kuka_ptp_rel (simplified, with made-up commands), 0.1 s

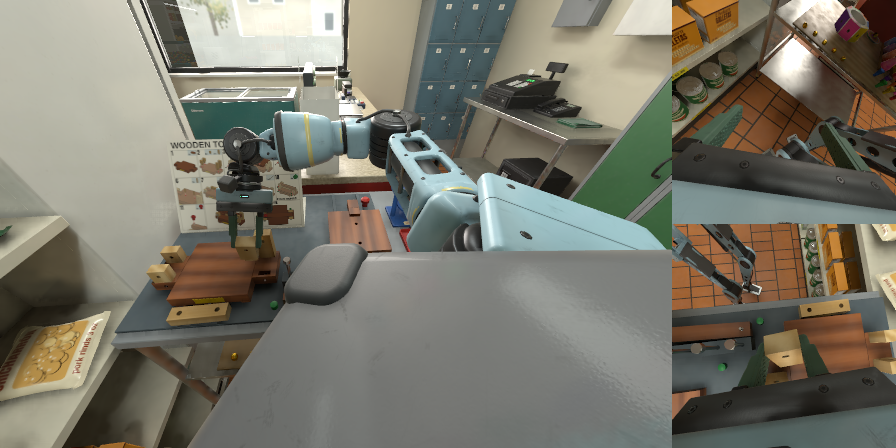R joints 125 67 -104 95 -57 81 -101, 471 -332 986, -13 47 -87, 83 53 16, 41. L joints 36 75 -97 132 -56 -30 -78, 188 209 717, 47 -57 -67, -63 -75 20, 110. Torso joints 429. Base. Head -66 40. Camera 136 -78 1348, 31 -70 -64, -92 -40 0

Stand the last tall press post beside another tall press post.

R: PTP_REL {A1 0.62, A2 -1.30, A3 -3.34, A4 -4.23, A5 5.97, A6 2.60, A7 -2.06}
R: GRIP(31.1)
L: PTP_REL {A1 0.10, A2 0.23, A3 0.04, A4 0.31, A5 0.05, A6 -0.04, A7 -0.12}
SET_torso({t1 -1.5})
